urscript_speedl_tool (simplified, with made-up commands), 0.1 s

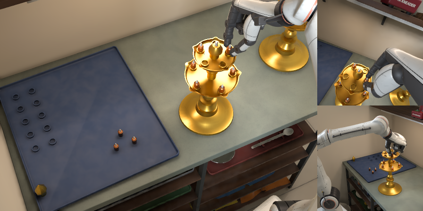R 190 868 803, -29 96 -6, -36 -6 93, 4, tips 21 44 176, 24 77 178, 9 63 92, -15 60 82, -31 59 74. Base. Camera 1182, 0 82 57, 100 1 0

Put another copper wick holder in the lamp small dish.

speedl(in_tool([-0.011, 0.001, -0.004, 0.00, 0.00, 0.00]), a=5)
rq_move(255)
set_thumb([0.000, 0.000, 0.000])
set_index([0.000, 0.000, 0.000])
set_middle([0.000, 0.000, 0.000])
set_ring([0.000, 0.000, 0.000])
set_little([0.000, 0.000, 0.000])
set_base([0.000, 0.000, 0.00])
